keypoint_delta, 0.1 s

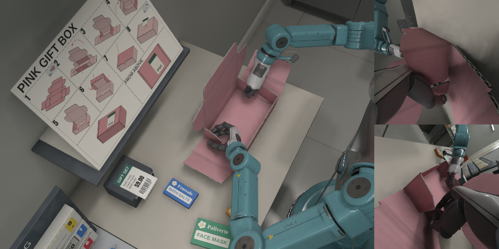R 133 1345 856, -21 97 12, -50 0 -87, 0, tips 17 38 106, 19 52 107, 7 46 60. L 0 1348 680, -75 56 35, -47 -6 -88, 25, tips 15 -25 124, 21 -63 124, 4 -67 125. Base. Camera 1377, -6 88 48, 100 7 0

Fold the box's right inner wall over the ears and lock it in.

R498512504506502497506502497t504519488i504484488m500499503 L500506499510498524487495480t502481494i500511496m500506498 B500500500
